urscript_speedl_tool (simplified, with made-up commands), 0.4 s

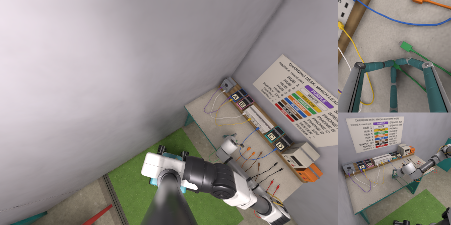R 505 1130 221, 42 83 37, -62 56 -55, 8, tips 0 -9 199, 11 3 199, -11 3 198. Base. Camera 1142, 0 93 36, 100 0 0

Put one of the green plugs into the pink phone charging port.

speedl(in_tool([0.000, -0.013, -0.019, 0.00, 0.00, 0.00]), a=5)
rq_move(255)
set_thumb([0.000, 0.000, 0.000])
set_index([0.000, 0.000, 0.000])
set_middle([0.000, 0.000, 0.000])
set_base([0.000, 0.000, 0.000])
